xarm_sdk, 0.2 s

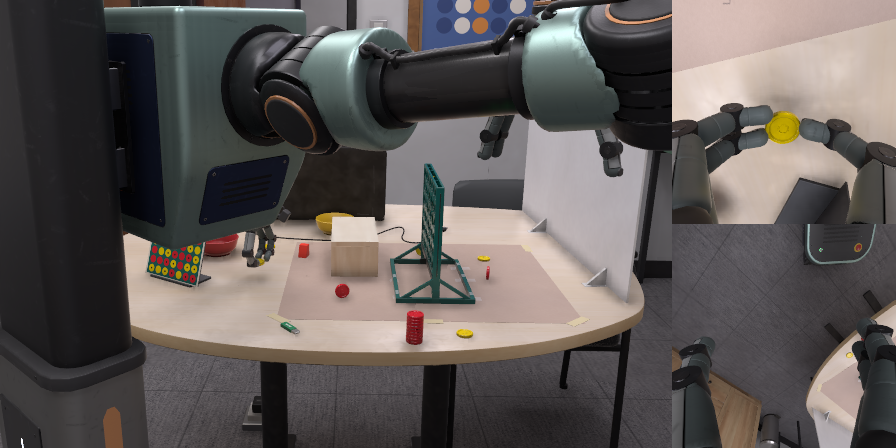R 305 -365 431, 0 0 -100, 0 100 0, 126, tips 0 -75 146, 12 74 147, -12 74 147. L 545 438 40, 5 -4 -100, -89 -45 -2, 23, tips 0 21 129, 12 -17 130, -12 -21 130. Base. Camera -413 -721 570, 69 66 -28, 69 -72 0
right.set_servo_cartesian([304.5, -364.9, 431.5, -180.0, -0.1, -180.0])
right.set_gripper_position(850)
right.move_thumb(0.0, -74.9, 145.6)
right.move_index(11.5, 73.6, 146.7)
right.move_middle(-11.5, 73.6, 146.7)
left.set_servo_cartesian([545.3, 438.4, 39.8, -178.8, -3.4, -63.1])
left.set_gripper_position(155)
left.move_thumb(0.0, 21.2, 129.3)
left.move_index(11.5, -17.0, 129.5)
left.move_middle(-11.5, -20.8, 130.5)
base.move(0.0, 0.0, 0.0)

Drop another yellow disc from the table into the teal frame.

right.set_servo_cartesian([304.7, -365.1, 431.4, -180.0, -0.1, -180.0])
left.set_servo_cartesian([567.8, 408.8, 72.1, -176.3, -11.9, -63.4])
left.set_gripper_position(53)
left.move_thumb(0.0, 16.4, 127.2)
left.move_index(11.5, -15.7, 128.5)
left.move_middle(-11.5, -14.8, 128.4)
base.move(0.1, 0.1, 0.0)
